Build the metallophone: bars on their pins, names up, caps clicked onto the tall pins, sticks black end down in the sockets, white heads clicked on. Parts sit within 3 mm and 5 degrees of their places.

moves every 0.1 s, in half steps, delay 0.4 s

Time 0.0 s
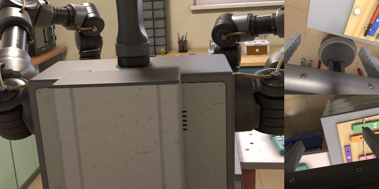C515 R558608545500600500401500512110e607528511 L453595580500600500599500488110e412512534

hold
L510500495500502500500
L526500490500506500500
L553500479500512500500
L577498470500516500500
L594498463500518500500
L599500461500520500500e565492502
L602500459500522500500e570492500
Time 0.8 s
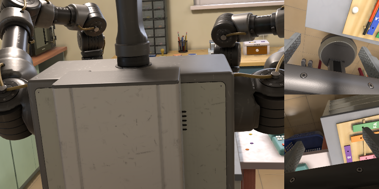C515 R558608545500600500401500512110e607528511 L457595578500600500599500484110e415512534

L600500459500522500500e573494496
L602500459500522500500e575498495
L598500463500520500500e576502493
L584500468501518498500e566500492
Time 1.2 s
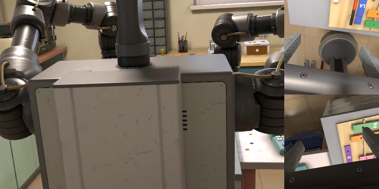C515 R558608545500600500401500512110e607528511 L476595570500600500596500471110e427510534

L563500474499514497500
L537498485
L513500494500502500500
L501500498
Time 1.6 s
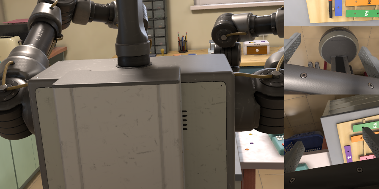C515 R558608545500600500401500512110e607528511 L494594563499600500591501459110e439510534

hold
hold
L500500500
B500500504
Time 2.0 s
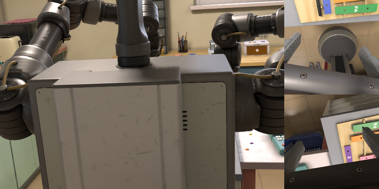C515 R558608545500600500401500512110e607528511 L500595561500600500589500455110e446510532

B500500511
B500500519
B500500527
L496500501 B500500534
B500500540
R496500501 B500500546
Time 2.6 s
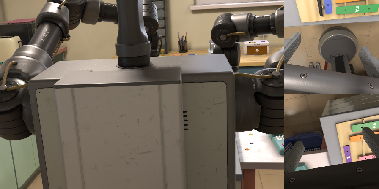C515 R556608546499600500401499510110e605528514 L498595561500600500590500457110e443510531

B500500553
L498500499 B500500559
R498498499 L496500499 B500500564
B500500568
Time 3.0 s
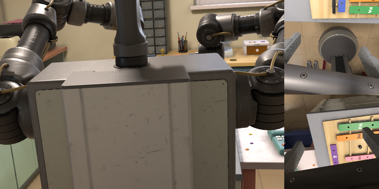C515 R545608552500600500400500501110e598528523 L486595561500600500594500465110e435510527

B500500573
B500500578
R498500499 B500500579
B500500583
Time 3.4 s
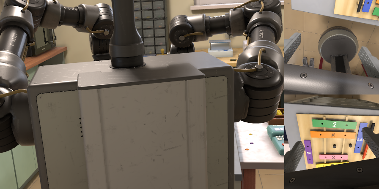C515 R520608560500600500402500482110e574528544 L459595558500600500599500484110e414510512

B500500585
L499498497 B500500586
B500500586
B500500587
